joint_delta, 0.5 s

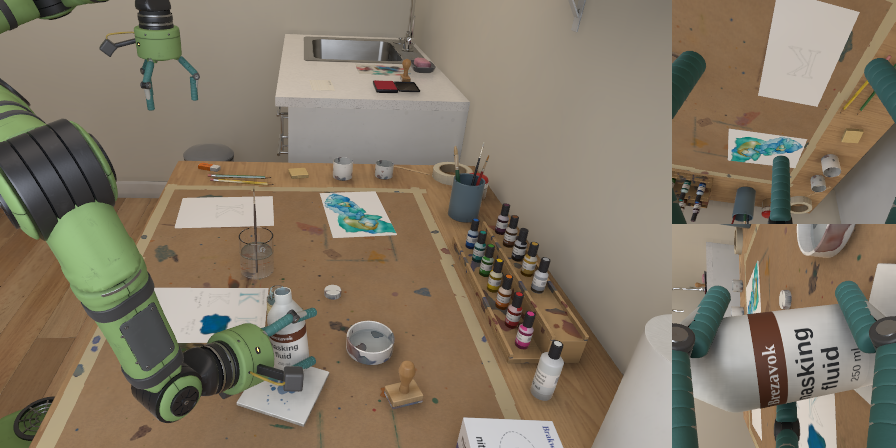R joints 35 103 -113 99 -97 -63 49, 310 -553 81, 96 1 -27, -18 -70 -69, 74. L joints 107 9 -86 86 106 -98 78, 441 -30 293, 0 0 -100, 0 100 0, 102. Torso joints 689. Camera -114 -975 622, 66 56 -50, 67 -74 4

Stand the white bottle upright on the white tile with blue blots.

R478488460454497419629498 L500500500500500500500500
